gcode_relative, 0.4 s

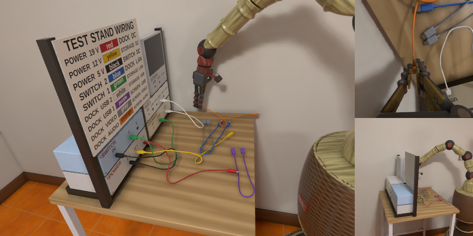R 558 -433 66, 18 -10 -98, 52 86 1, 9. Base. Camera 515 573 549, 14 -87 -48, -99 -10 -10

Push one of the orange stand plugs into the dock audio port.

G91 G1 X7.7 Y7.4 Z103.1 A-0.2 B-0.2 C1.5 S0.1
